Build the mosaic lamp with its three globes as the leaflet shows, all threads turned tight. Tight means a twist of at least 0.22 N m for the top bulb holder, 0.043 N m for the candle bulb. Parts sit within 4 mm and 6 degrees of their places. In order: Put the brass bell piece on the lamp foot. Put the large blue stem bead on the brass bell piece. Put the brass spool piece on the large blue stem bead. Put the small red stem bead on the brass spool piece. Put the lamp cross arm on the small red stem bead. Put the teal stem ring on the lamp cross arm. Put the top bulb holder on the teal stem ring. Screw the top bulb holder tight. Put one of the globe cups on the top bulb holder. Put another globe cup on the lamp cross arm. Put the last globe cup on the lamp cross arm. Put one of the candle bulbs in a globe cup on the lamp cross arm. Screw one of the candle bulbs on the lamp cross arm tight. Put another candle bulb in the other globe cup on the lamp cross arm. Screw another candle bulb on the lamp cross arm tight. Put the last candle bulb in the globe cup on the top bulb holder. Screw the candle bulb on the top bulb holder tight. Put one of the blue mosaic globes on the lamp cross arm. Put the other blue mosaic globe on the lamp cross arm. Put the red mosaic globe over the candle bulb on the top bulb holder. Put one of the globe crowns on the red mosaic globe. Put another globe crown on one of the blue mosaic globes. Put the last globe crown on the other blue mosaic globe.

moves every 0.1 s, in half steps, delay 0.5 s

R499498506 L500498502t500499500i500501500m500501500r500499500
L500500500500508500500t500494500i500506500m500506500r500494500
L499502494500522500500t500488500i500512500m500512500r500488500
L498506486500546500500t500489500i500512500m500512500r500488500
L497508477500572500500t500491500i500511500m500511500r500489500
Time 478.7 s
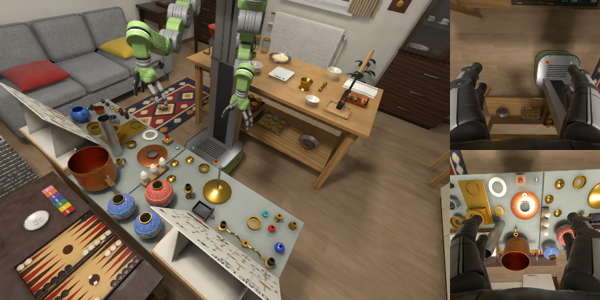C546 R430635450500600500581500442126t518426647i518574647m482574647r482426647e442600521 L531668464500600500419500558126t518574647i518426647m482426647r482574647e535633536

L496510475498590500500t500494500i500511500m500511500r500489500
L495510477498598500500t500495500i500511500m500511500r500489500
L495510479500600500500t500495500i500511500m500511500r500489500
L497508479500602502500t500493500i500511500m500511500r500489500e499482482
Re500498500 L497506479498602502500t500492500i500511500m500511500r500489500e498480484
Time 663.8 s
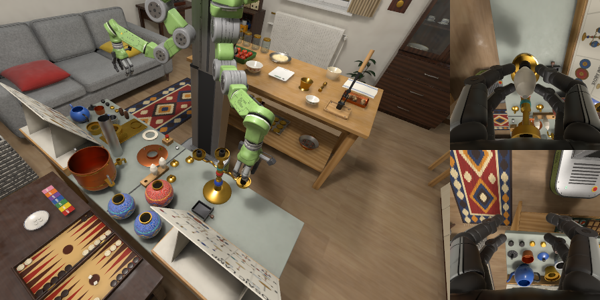C546 R351675579500600500587500451065t518460646i518540646m482540646r482460646e423632561 L535659374501600499456499410031t518523646i518476646m482476646r482524646e518609449

L499498504500382500500
L502498502500382500500
L502498502500382500500
L500498502500382500500
L500498502500382500500e502506498
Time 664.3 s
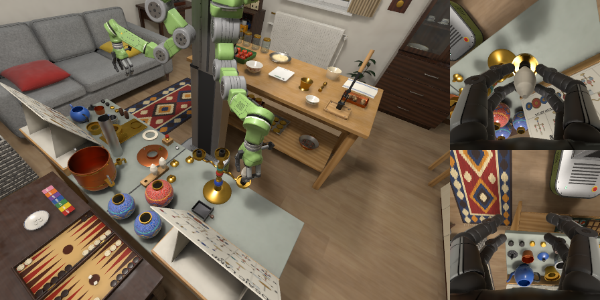C546 R351675579500600500587500451065t518460646i518540646m482540646r482460646e423632561 L535659373502600500547499412031t518523647i518477647m482476647r482524646e518613447

L500498502500382502500
L501498504500382502500e504502499
L501498504500382500500e502502500
L500496502500382500500e500498502
L500498502500382500500e500502502
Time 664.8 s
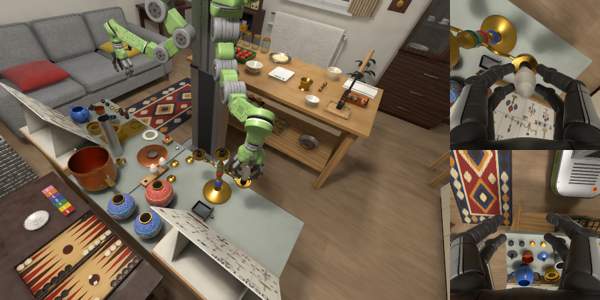C546 R351675579500600500587500451065t518460646i518540646m482540646r482460646e423632561 L535659374501600502600499499031t518523647i518477647m482476647r482523646e519618445

L500498502500382500500e500504502
L499500504500382500500
L499498504500382500500e500506502
L499496504500390500500
L500498502500408500500
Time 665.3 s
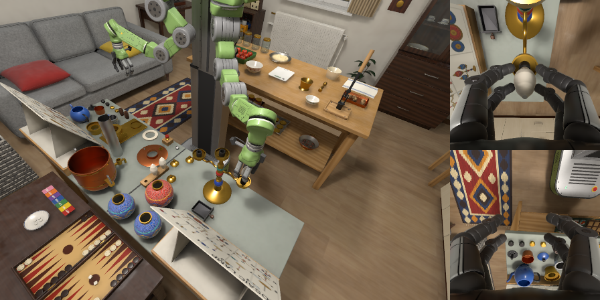C546 R351675579500600500587500451065t518460646i518540646m482540646r482460646e423631561 L535659374498600501549500587031t518523647i518477647m482476647r482523646e520618445

L500500502500440500500t500495500i500505500m500506500r500495500
hold
Lt500495500i500506500m500506500r500495500
Lt500495500i500506500m500506500r500495500
Lr500495500
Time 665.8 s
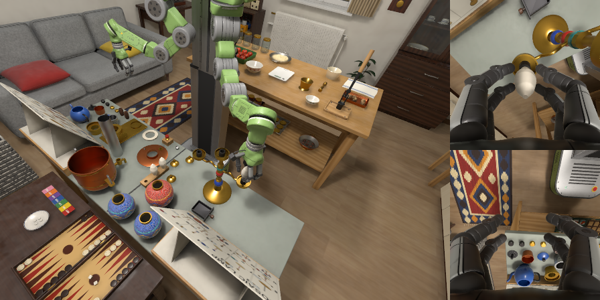C546 R351675579500600500587500451065t518460646i518540646m482540646r482460646e423631561 L535659374498600500442499582031t518523647i518477647m482476647r482523646e520621445

L499498504500502500500t500496499i500506498m500507498r500494498
Lt500492496i500512494m500513494r500488495
Lt500489495i500517492m500517492r500484493
L500496502498516500500t500492496i500513494m500514494r500488495
L500494502498544500500t500493497i500511496m500512495r500489496
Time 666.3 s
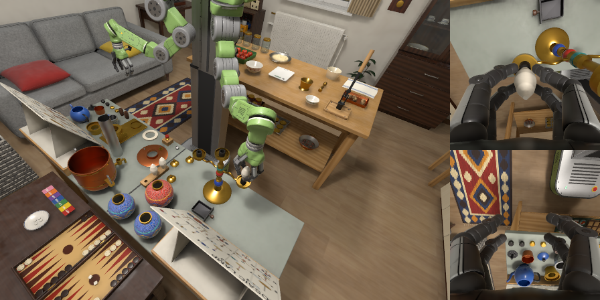C546 R351675579500600500587500451065t518460646i518540646m482540646r482460646e423631561 L535659373498600499428499570018t518517647i518483647m482483647r482518647e520621445

L500494502500574500500m500511496
L500496502500600500500
L500496502498614500500
L498496502498618500500m500510496
L498496502500618500500
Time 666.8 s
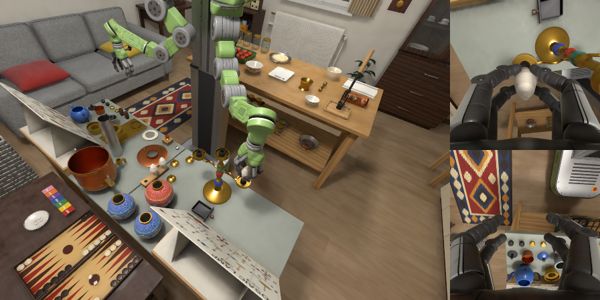C546 R351675579500600500587500451065t518460646i518540646m482540646r482460646e423631561 L535659374498600499432499573011t519514645i518487645m482487646r482514645e520621445

L500496502500618500500
L500496502500618500500
L500496502500618500500
L500496502500618500500
L500496502498618500500i500510496r500490496
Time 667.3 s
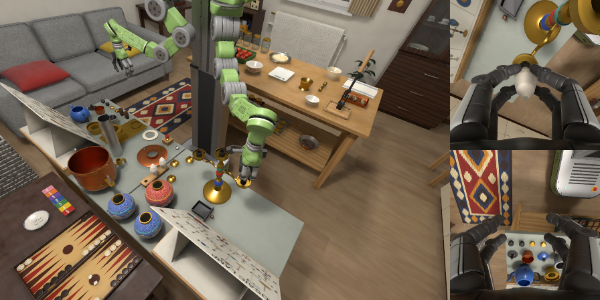C546 R351675579500600500587500451065t518460646i518540646m482540646r482460646e423631561 L535659373498600500512500599011t519514645i518487646m482487646r482514645e520617446

L500496502498616500500
L500496502500618500500
L500496502500618500500
L500496502500618500500
L500496502498618500500
